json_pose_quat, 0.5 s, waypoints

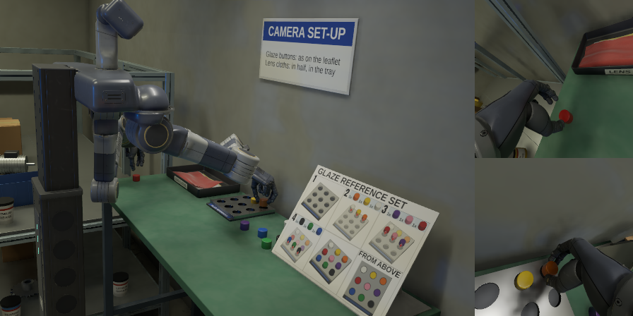R 600 -26 50, 9 0 -100, 71 -70 6, 26, tips 15 26 124, 24 67 125, 6 67 125, -10 42 58, -21 41 52. L 287 491 69, 9 0 -100, -70 -71 -6, 43, tips 15 -18 125, 24 -76 126, 6 -76 126, -10 -40 66, -22 -39 60. Base. Camera -327 -1313 627, 51 82 -26, 86 -51 6
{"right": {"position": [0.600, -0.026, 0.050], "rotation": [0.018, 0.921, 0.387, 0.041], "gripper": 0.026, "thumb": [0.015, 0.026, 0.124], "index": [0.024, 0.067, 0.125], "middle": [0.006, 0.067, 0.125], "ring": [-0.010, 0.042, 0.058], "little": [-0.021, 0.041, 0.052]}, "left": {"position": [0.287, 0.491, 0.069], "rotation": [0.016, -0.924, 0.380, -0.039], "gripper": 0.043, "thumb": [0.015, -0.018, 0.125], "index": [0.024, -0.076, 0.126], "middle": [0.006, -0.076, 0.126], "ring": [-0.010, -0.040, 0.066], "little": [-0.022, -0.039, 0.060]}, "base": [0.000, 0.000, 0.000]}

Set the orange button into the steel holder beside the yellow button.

{"right": {"position": [0.599, -0.026, 0.043], "gripper": 0.011, "thumb": [0.016, 0.032, 0.123], "index": [0.024, 0.063, 0.125], "middle": [0.006, 0.064, 0.124], "ring": [-0.011, 0.042, 0.058], "little": [-0.021, 0.041, 0.053]}, "left": {"middle": [0.006, -0.076, 0.125], "little": [-0.021, -0.039, 0.060]}}
